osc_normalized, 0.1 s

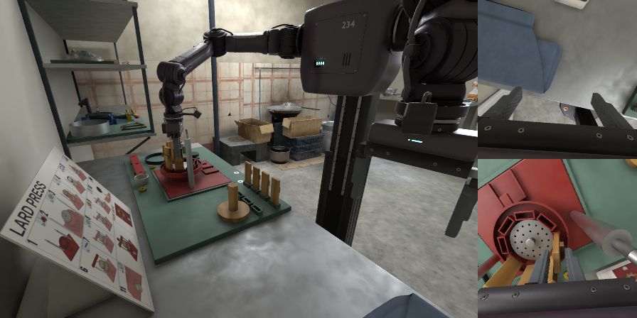R 524 -378 169, 0 0 -100, 54 84 0, 24. L 506 329 265, 0 0 -100, 0 -100 0, 110. Base. Camera 869 387 451, -61 -71 -36, -76 65 0

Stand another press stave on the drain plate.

[-0.023, 0.010, 0.106, -0.001, 0.002, 0.007, 0.54, 0.000, 0.000, 0.000, 0.000, 0.000, 0.000, -1.00, 0.000, 0.000, 0.000]
